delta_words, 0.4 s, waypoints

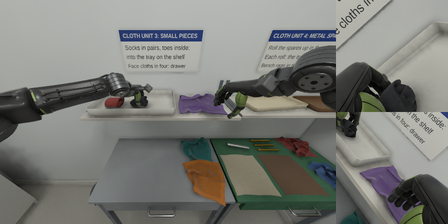R 202 206 350, -11 96 24, -41 -27 87, 51, tips 15 14 124, 21 79 125, 4 80 125, -12 81 121, -28 83 110. L -146 274 537, 3 94 34, -7 34 -94, 20, tips 16 -27 124, 21 -61 126, 4 -62 125, -12 -56 122, -28 -90 109. Base. Head 0 32. Camera 1461, 0 53 85, 100 0 0

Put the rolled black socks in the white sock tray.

R right 0 open 1t500500500i500500500m500501500r500500500 L right 1 up 1 away 8 tipnear 15 tipleft 1 close 1t500499500i500500500m500500500r500500500l500500500 B500500500
